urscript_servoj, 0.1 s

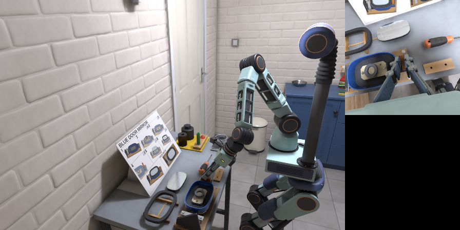R joints -19 31 55 124 102 -56 123, 343 361 885, 55 2 -84, 5 -100 0, 12. Torso joints 277. Base. Camera 52 1240 1601, 42 -82 -40, -90 -43 -6
servoj([-0.3382, 0.5351, 0.9592, 2.1571, 1.7793, -0.9771, 2.1496])
rq_move(232)
set_torso([0.277])
set_base([0.000, 0.000, 0.0000])

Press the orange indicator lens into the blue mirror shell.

servoj([-0.3498, 0.5596, 0.9418, 2.1564, 1.7594, -0.9717, 2.1649])
rq_move(254)
